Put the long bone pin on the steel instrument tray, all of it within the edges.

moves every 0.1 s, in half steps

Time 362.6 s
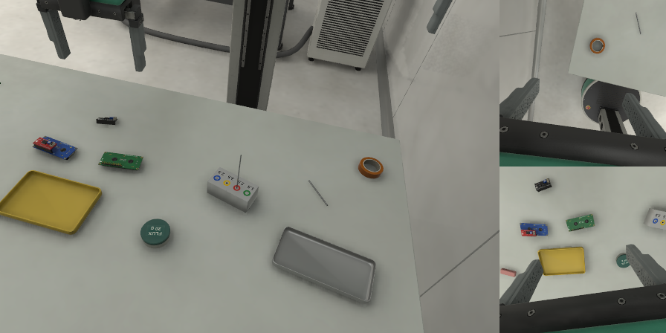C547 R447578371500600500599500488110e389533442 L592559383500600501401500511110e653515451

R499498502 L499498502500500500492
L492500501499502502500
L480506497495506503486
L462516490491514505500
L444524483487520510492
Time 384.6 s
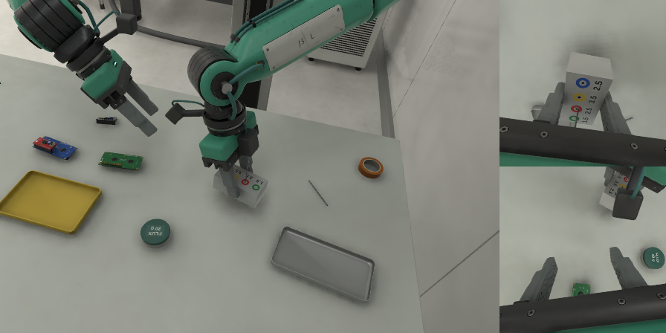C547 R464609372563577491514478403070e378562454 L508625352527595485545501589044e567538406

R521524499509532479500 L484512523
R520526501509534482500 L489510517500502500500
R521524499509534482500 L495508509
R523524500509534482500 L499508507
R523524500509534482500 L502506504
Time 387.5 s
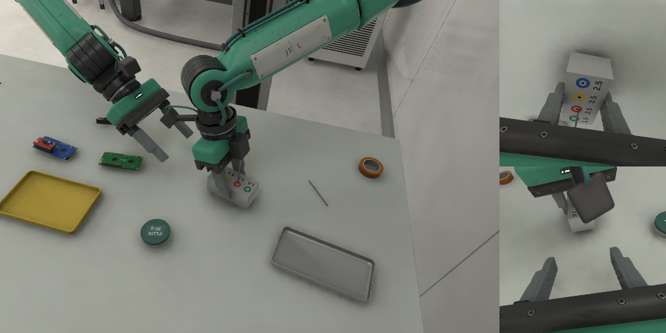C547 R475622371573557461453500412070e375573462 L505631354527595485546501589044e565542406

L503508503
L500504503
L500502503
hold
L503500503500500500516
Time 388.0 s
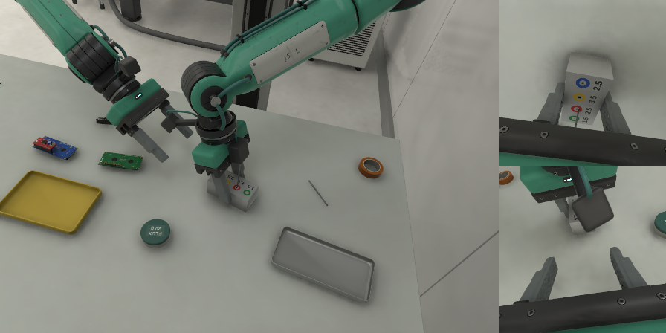C547 R475622371573557461453500412070e375573462 L505633354527595485546501589044e564544406

hold
hold
hold
L502496501
L500484503
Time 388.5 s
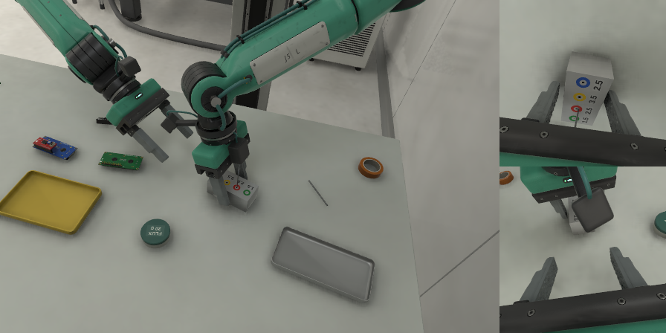C547 R475622371573557461453500412070e375573462 L505633354527595485546501589060e564544406

Re504506498 L500470503e500480500
L502452501499498504500
L504438498501496508500
L507442498505494519500
L507454498509490527500
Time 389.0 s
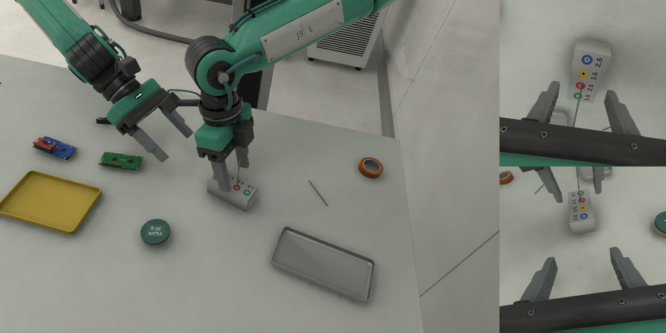C547 R475622371573557462453500412070e375574462 L505621354521597487544503590060e570537406

L510466498509486533500
L507470498508484535500e560504502
L507476498508486535500e559510503
R504498501 L506482499510486536496e557518505
R514502496 L508488499510486536500
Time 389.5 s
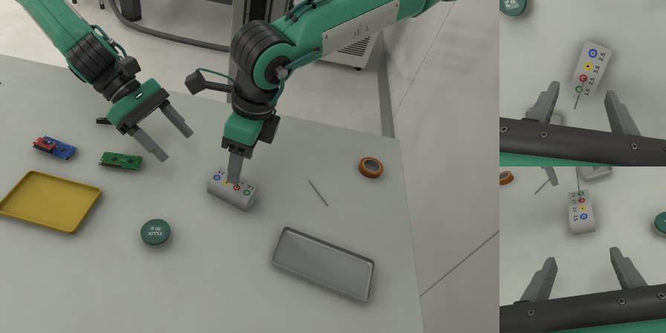C547 R475622371573557461453500412070e376574462 L506615353491600496530507595058e586538407

R526506487 L507490498510486536494
R540510478 L507492498508486535500
R552512473 L506494499509486533495
R561516469 L504496501510486536500
R561516469 L503498500510486536497e544540515
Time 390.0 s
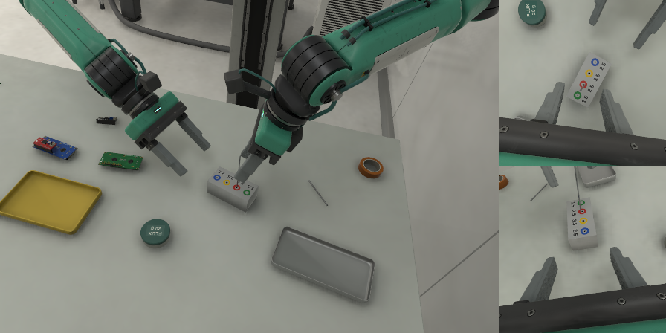C547 R484625365573557462453500412070e384576453 L508613352464593500517506598047e601546410

R561516469500502500500 L503498500510486536500
R559514468 L502496501508486535496
R559514468 L500498503508486535500
R557514471 L500500503508486535495
R550512476e555504467 L499500502509486533500
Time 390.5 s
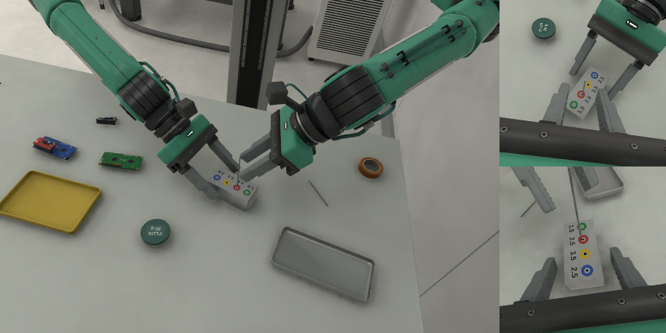C547 R501630356572557461453500412070e399580443 L508614352434575500501501600035e612558414

R541510481e547504473 L499500502507488529500
R528504487 L497498503505492522500
R519502492 L499498504504494514500
R508498496
L497498503
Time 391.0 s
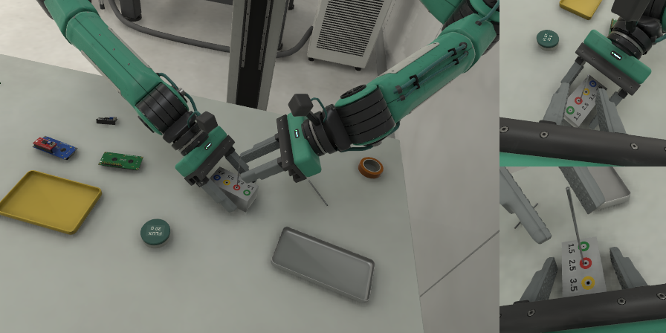C547 R508632352572557461453500412070e406581439 L508614352423563499494495600035e616565418

hold
R499498502499500502460
R499498502499500502460
R500496503500500500460
R499498504500500500460
